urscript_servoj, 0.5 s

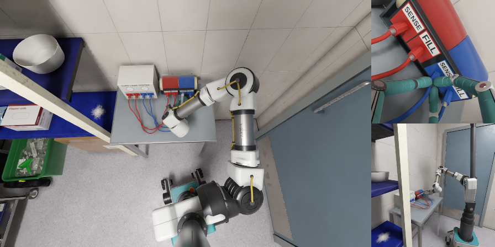R joints 122 19 -132 120 -140 86 13, 650 -149 67, 84 -29 -47, -6 -90 44, 4, tips 0 -9 199, 6 3 198, -8 6 200. Torso joints 248. Base. Camera 148 -21 945, 34 -10 -93, -28 -96 0
servoj([2.1378, 0.3293, -2.3040, 2.0915, -2.4509, 1.4943, 0.2283])
rq_move(249)
set_thumb([0.000, -0.009, 0.199])
set_index([0.006, 0.003, 0.198])
set_middle([-0.008, 0.006, 0.200])
set_torso([0.248])
set_base([0.000, 0.000, 0.0000])

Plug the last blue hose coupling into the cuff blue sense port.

servoj([2.1365, 0.3268, -2.3026, 2.0938, -2.4467, 1.4971, 0.2294])
rq_move(252)
set_thumb([0.000, -0.011, 0.199])
set_index([0.009, 0.005, 0.198])
set_middle([-0.009, 0.005, 0.199])
